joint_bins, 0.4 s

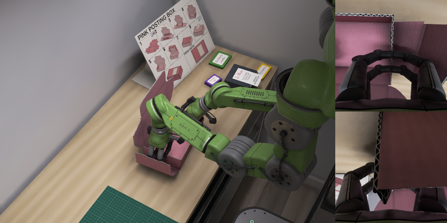R joints -16 -29 48 68 7 -56 -61, 535 -96 31, 63 7 -77, -9 100 2, 17, tips 18 -16 128, 18 18 128, -18 13 127, -18 -14 128. L joints -10 -9 55 50 40 -118 -35, 498 121 59, -1 0 -100, -9 100 0, 0, tips 18 7 129, 18 -3 128, -18 -5 129, -18 5 128. Torso joints 787. Base. Camera 24 890 1287, 34 -58 -74, -87 -50 0

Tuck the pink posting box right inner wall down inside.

122 128 124 129 108 137 142 0 128 129 127 128 127 127 128 125 126 128 130 127 128 128 128 128 128 128 128 1 128 128 128 128 128 128 128 128 128 128 128 128 128 128 128 128
